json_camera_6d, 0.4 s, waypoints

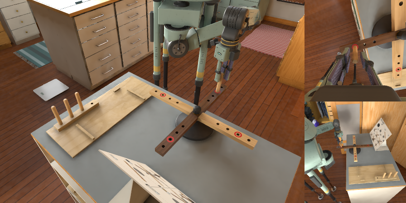R 292 -108 881, 2 74 67, -85 37 -38, 29. Base. Camera 685, -2 -74 -67
{"arm": {"position": [0.292, -0.108, 0.881], "rotation": [0.533, 0.559, -0.635, -0.846, 0.372, -0.382], "gripper": 0.029}, "base": [0.000, 0.000, 0.000]}

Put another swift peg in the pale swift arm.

{"arm": {"position": [0.280, -0.139, 0.852], "rotation": [0.533, 0.558, -0.635, -0.846, 0.372, -0.383], "gripper": 0.030}, "base": [0.000, 0.000, 0.000]}
